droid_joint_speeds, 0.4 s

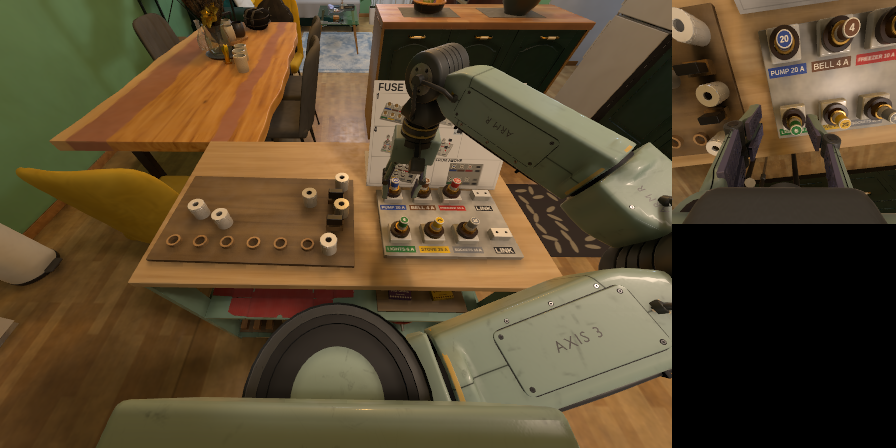R joints 80 105 -75 113 -70 97 -135, 625 -149 148, 0 -1 -100, -15 -99 1, 56. Torso joints 596. Base. Head 1 53. Camera 230 1 536, 60 1 -80, 1 -100 0

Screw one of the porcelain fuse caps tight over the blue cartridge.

[-0.58, 0.06, -0.11, 0.00, 0.01, -0.10, 0.27, 0.53, 0.001, 0.000, 0.000, 0.000, 0.00, 0.00]
